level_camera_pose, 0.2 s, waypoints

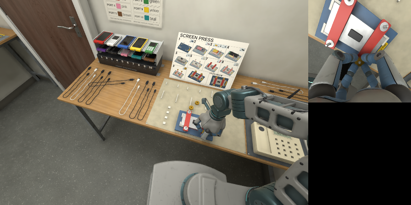R 254 633 290, 0 100 0, 86 0 -52, 19, tips 0 -19 157, 19 0 157, 0 19 157, -19 0 157. Base. Camera 690, 0 80 60, 100 0 0
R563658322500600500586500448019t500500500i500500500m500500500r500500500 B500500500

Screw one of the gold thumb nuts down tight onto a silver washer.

R563658322500600500585500448006t500501500i499500500m500501500r499500500
